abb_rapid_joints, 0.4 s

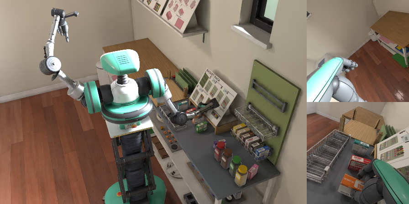R joints -22 17 76 81 66 -94 -64, 101 -582 92, 1 30 -95, 100 -2 0, 11, tips 15 28 124, 16 65 126, 7 44 67, -10 40 59, -21 39 54. L joints -6 141 48 75 125 -92 23, 393 267 793, 0 0 -100, -100 0 0, 96, tips 15 12 123, 21 -106 124, 4 -106 125, -13 -107 122, -28 -104 102. Torso joints 436. Base. Camera -1457 252 1543, 77 -23 -60, -32 -95 -4
T_ROB_R: MoveAbsJ [-22.2,17.1,75.6,81.5,66.4,-94.4,-64.3], vmax, fine, tool0;
T_ROB_R: g_MoveTo 11.1;
T_ROB_R: Set_thumb [14.9,28.2,123.9];
T_ROB_R: Set_index [15.9,64.8,125.8];
T_ROB_R: Set_middle [6.7,43.9,67.0];
T_ROB_R: Set_ring [-9.6,39.8,59.1];
T_ROB_R: Set_little [-21.1,39.4,53.6];
T_ROB_L: MoveAbsJ [-6.2,141.1,47.7,74.6,125.4,-91.9,22.9], vmax, fine, tool0;
T_ROB_L: g_MoveTo 96.0;
T_ROB_L: Set_thumb [15.0,12.0,123.1];
T_ROB_L: Set_index [21.1,-105.7,124.2];
T_ROB_L: Set_middle [4.0,-106.2,125.3];
T_ROB_L: Set_ring [-12.6,-106.9,121.5];
T_ROB_L: Set_little [-28.2,-104.4,102.2];
Set_torso [436.2];
Set_base [0.0,0.0,0.0];

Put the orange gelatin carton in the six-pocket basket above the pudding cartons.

T_ROB_R: MoveAbsJ [-24.7,13.8,83.4,93.4,68.3,-97.7,-51.1], vmax, fine, tool0;
T_ROB_R: g_MoveTo 0.0;
T_ROB_R: Set_thumb [16.6,45.2,118.6];
T_ROB_R: Set_index [18.4,47.0,120.4];
T_ROB_R: Set_middle [6.7,43.9,63.3];
T_ROB_R: Set_ring [-9.6,40.9,56.8];
T_ROB_R: Set_little [-21.2,40.7,51.1];
T_ROB_L: MoveAbsJ [-6.1,141.1,47.7,74.7,125.4,-91.9,22.9], vmax, fine, tool0;
Set_base [-0.1,0.0,0.0];
